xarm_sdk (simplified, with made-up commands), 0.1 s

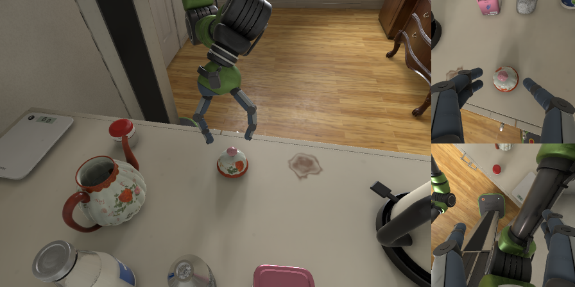R 257 -218 1400, 5 0 -100, 5 -100 0, 126, tips 0 -75 146, 12 74 147, -12 74 147. L 655 12 956, 56 -20 -80, -57 -79 -20, 69, tips 0 43 145, 12 -42 147, -12 -42 146. Camera 946 -169 1327, -58 30 -76, 52 85 -7
right.set_servo_cartesian([256.5, -218.4, 1400.4, -180.0, -2.7, 2.7])
right.set_gripper_position(850)
right.move_thumb(0.0, -74.8, 145.6)
right.move_index(11.5, 73.6, 146.7)
right.move_middle(-11.5, 73.6, 146.7)
left.set_servo_cartesian([654.8, 12.4, 955.8, -165.8, -34.3, -43.9])
left.set_gripper_position(462)
left.move_thumb(0.0, 43.4, 145.2)
left.move_index(11.5, -42.4, 146.6)
left.move_middle(-11.5, -42.1, 146.3)

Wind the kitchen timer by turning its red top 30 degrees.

right.set_servo_cartesian([256.8, -218.4, 1400.3, -180.0, -2.8, 2.7])
left.set_servo_cartesian([643.7, 3.5, 962.8, -166.6, -33.4, -44.1])
left.set_gripper_position(564)
left.move_thumb(0.0, 52.9, 145.2)
left.move_index(11.5, -51.9, 146.6)
left.move_middle(-11.5, -51.6, 146.3)
